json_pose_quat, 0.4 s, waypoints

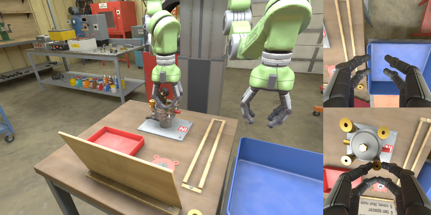R 463 42 957, 0 0 -100, -21 98 0, 15, tips 19 -16 146, 18 16 146, -18 6 142, -18 -5 142. L 482 337 980, 0 0 -100, 0 100 0, 32, tips 18 24 146, 18 -24 146, -18 -24 146, -18 24 146. Base. Camera 975 296 1251, -78 -42 -47, -45 89 -5
{"right": {"position": [0.463, 0.042, 0.957], "rotation": [0.000, -0.104, 0.995, -0.002], "gripper": 0.015, "thumb": [0.019, -0.016, 0.146], "index": [0.018, 0.016, 0.146], "middle": [-0.018, 0.006, 0.142], "ring": [-0.018, -0.005, 0.142]}, "left": {"position": [0.482, 0.337, 0.980], "rotation": [0.000, 0.002, 1.000, 0.000], "gripper": 0.032, "thumb": [0.018, 0.024, 0.146], "index": [0.018, -0.024, 0.146], "middle": [-0.018, -0.024, 0.146], "ring": [-0.018, 0.024, 0.146]}, "base": [0.000, 0.000, 0.000]}

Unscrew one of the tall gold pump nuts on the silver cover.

{"right": {"position": [0.453, 0.055, 0.957], "rotation": [0.001, -0.541, 0.841, 0.000], "gripper": 0.001, "thumb": [0.019, 0.001, 0.139], "index": [0.018, -0.008, 0.135], "middle": [-0.018, -0.006, 0.136], "ring": [-0.018, 0.006, 0.136]}}
